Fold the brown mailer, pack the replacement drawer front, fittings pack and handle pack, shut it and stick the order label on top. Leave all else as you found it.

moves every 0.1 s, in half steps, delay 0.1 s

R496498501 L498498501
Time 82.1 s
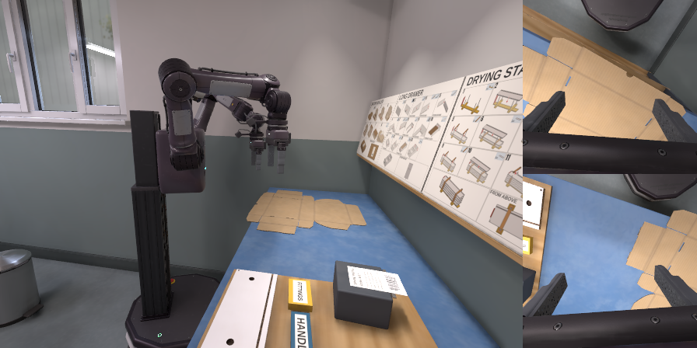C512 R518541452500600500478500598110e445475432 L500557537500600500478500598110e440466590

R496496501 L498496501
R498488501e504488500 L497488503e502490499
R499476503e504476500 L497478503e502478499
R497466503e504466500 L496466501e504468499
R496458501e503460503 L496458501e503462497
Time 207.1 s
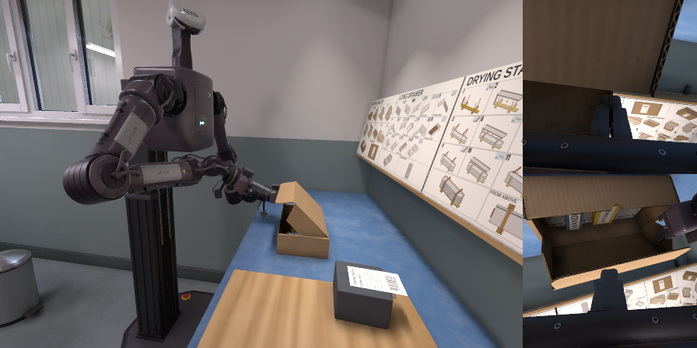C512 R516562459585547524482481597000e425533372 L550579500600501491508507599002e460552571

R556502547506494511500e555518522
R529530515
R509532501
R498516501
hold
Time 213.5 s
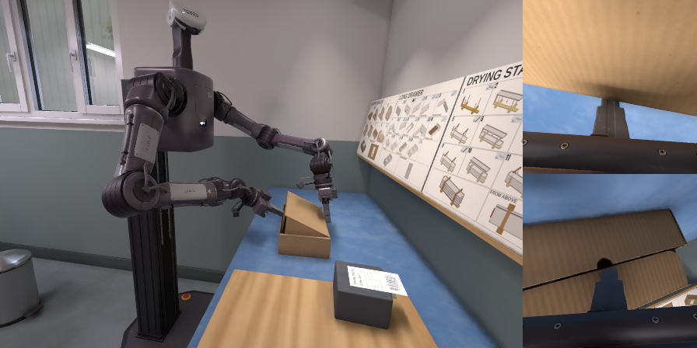C512 R527588470580551531479476595000e433543382 L572594466514595472519525595000e513521542

R502500499
hold
L498492501
L497454503497500497500
L490414508496500495500
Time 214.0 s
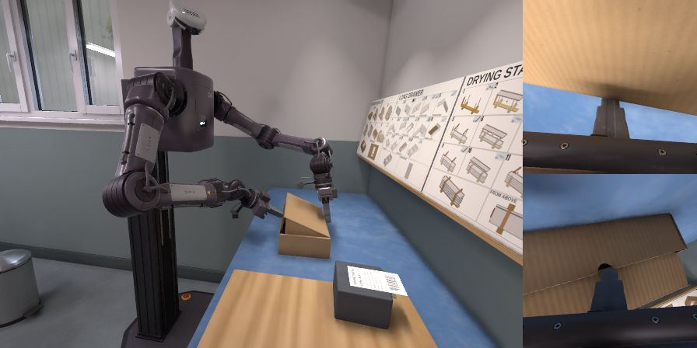C512 R527589470580552531479476595000e433543382 L572592466514595472519525595000e513521542

L467406521493502494500
L442422532490502491500e490494583
L420450538490502489500e483486602
L406478535490504491500e470492598
L398504523488504492500e457510584
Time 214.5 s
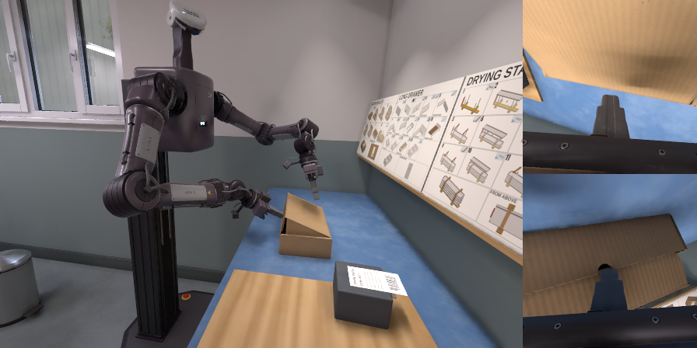C512 R527589470580552530479476595000e433543382 L558573473522591464523531592000e511519561

L403520515488502492500e450524567
L434532507493502494500e458532537
R496496500 L469536503
R476476492 L491524499
R455456483 L494518500
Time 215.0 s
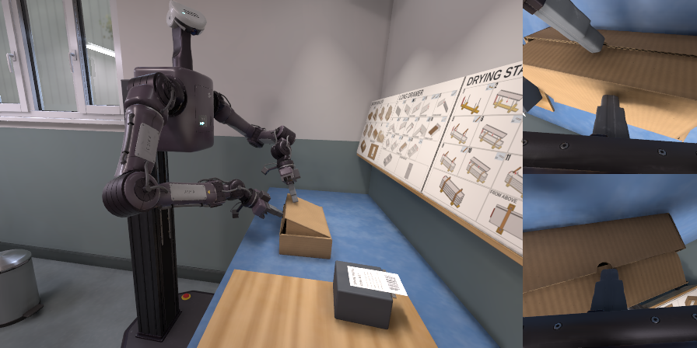C512 R527588470580552530479476595000e433543382 L541579476527587458527535590000e501524576

R445450471499502503500 L496516500
R448454464498504505500 L492526501
R458462450496506508500 L490532502
R469470435497506510500 L492534501
R479480427497506510500 L494534500
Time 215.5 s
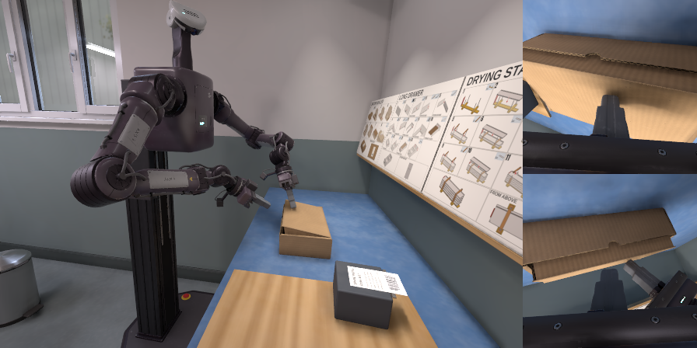C512 R514576459578556527484477596000e426533372 L540585476527587458527535590000e498526577

R486486428496506508500 L494530502
R492492456497504503500 L496518501
L496506501
R498500501
hold
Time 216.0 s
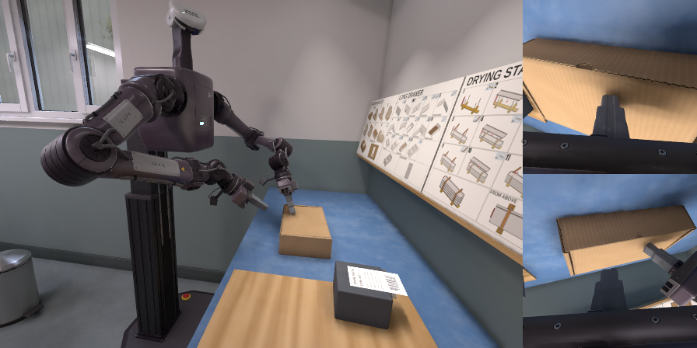C512 R512574447577560523488478597000e422519362 L539590476526587458527535590000e497528577

hold
R498492490491486503500 L504462518506522483500
R500486477479472508500 L516424532514544463510
R498484471474466510500 L528418535520550450508
R497486469474466512500 L532432529524550444515
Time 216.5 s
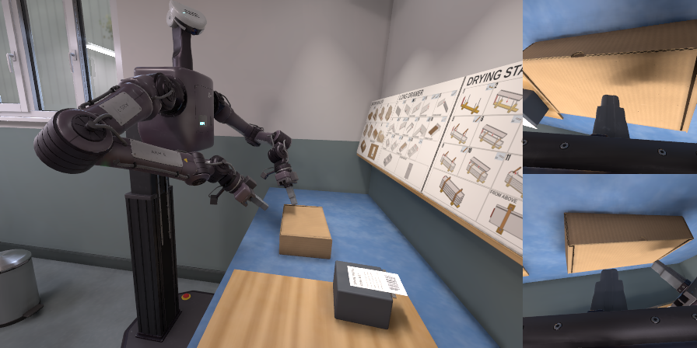C512 R512572444571565527475487596000e423511359 L542579480534584458551522583000e497523581

R496488467474466512500 L536442523525550442500
R496486467474466510500 L540446521527550441522
R499486468474466510500 L541454519527550441500e484462538
R499486468474466512500 L544460516526550439520
R496486467474466512500 L548468514526550439500
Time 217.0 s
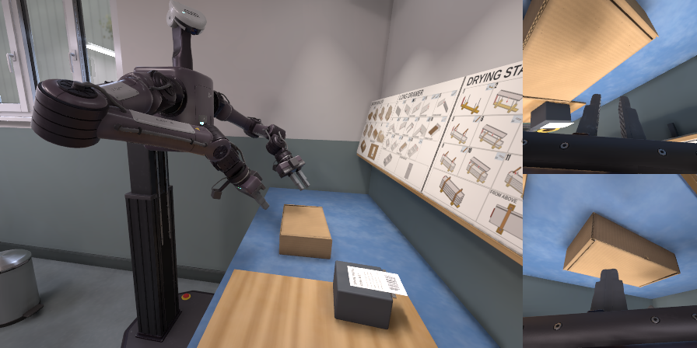C512 R512568435555578530446506584000e426499355 L553565486557569455580466549029e494513591

R497488469478470510500 L545478511524548444500
R497492482485482506500 L527486509514530463500
R498496494494492502500
L498498501
hold
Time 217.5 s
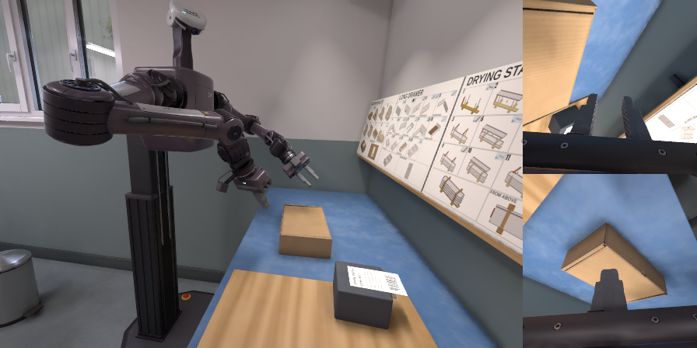C512 R511566429545585528431513571000e429499355 L561561488564556447573435520030e490508597

R498500501
B500500495
B500500487
B500500477
B500500468
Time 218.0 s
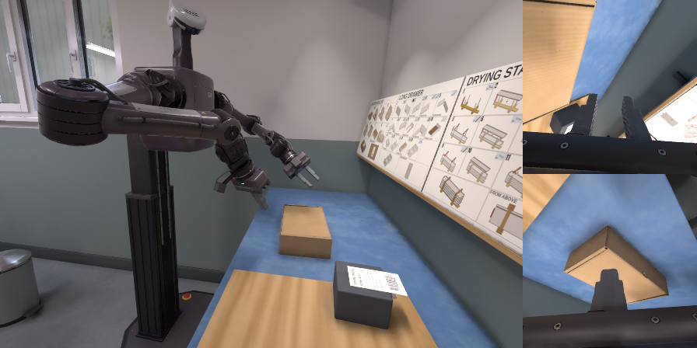C512 R510566427545585527433513573000e427499355 L561561484563556446574435518030e492509596

B500500460
B500500452
B500500445
B500500438
B500500432
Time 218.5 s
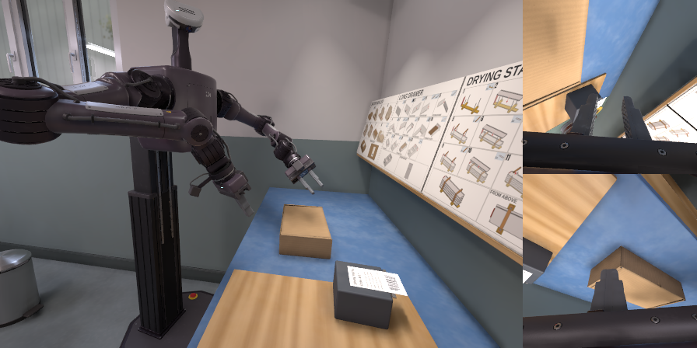C512 R498566412549585518447513584000e405499356 L558561459552556435576435505030e509509583

B500500428
B500500425
B500500422
B500500420
B500500420
